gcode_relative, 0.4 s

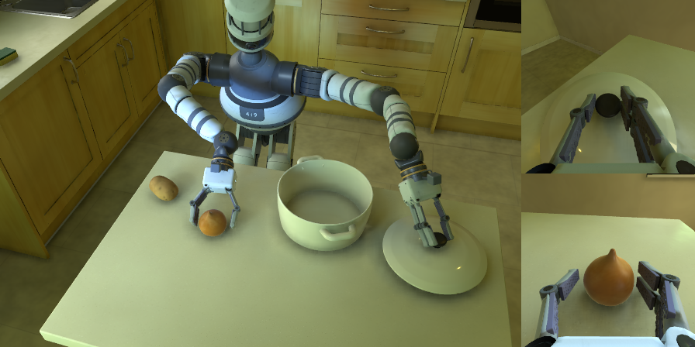R 668 75 31, 89 13 -44, 14 -99 0, 92. L 613 629 82, 67 48 -57, 58 -81 0, 40. Camera 1428 448 945, -71 -22 -67, -28 96 -2

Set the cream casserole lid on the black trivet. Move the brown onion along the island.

T1 G91 G1 X-18.8 Y-4.3 Z24.6
T2 G91 G1 X0.9 Y1.3 Z1.9 A0.0 B-0.3 C0.0 S54.2
